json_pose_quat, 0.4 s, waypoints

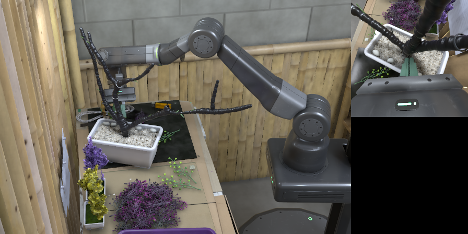R 695 -70 867, -14 65 -75, 95 31 10, 2. Base. Camera 475 1307 1906, 2 -81 -59, -100 -2 0
{"arm": {"position": [0.695, -0.070, 0.867], "rotation": [0.258, -0.535, -0.767, -0.242], "gripper": 0.002}, "base": [0.000, 0.000, 0.000]}

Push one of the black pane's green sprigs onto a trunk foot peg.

{"arm": {"rotation": [0.257, -0.536, -0.767, -0.243], "gripper": 0.000}, "base": [0.000, 0.001, 0.000]}
